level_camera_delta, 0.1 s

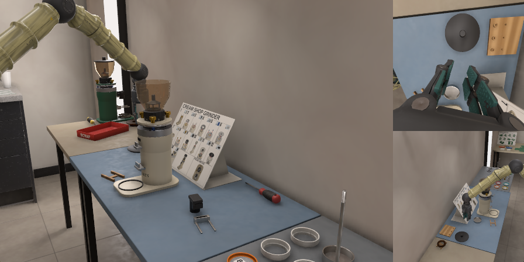R -275 409 1695, 0 100 0, 99 0 15, 33. Base. Camera 594, 0 27 96, 100 1 0

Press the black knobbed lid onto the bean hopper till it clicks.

R490539533501497499503 B500500500
